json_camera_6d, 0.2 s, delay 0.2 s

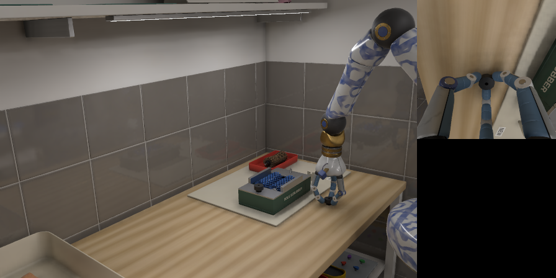R 383 190 1297, 4 95 30, -48 -24 85, 25, tips 0 -19 146, 18 10 147, -19 10 146. Base. Camera 586, -4 -96 -28
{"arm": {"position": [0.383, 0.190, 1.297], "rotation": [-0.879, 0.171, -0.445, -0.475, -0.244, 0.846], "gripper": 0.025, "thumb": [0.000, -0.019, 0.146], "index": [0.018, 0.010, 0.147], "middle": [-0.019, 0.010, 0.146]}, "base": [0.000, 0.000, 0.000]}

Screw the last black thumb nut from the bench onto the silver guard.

{"arm": {"position": [0.381, 0.160, 1.288], "rotation": [-0.837, 0.190, -0.513, -0.546, -0.228, 0.806], "gripper": 0.008, "thumb": [0.000, -0.006, 0.140], "index": [0.002, 0.001, 0.138], "middle": [-0.003, 0.002, 0.138]}, "base": [0.000, 0.000, 0.000]}
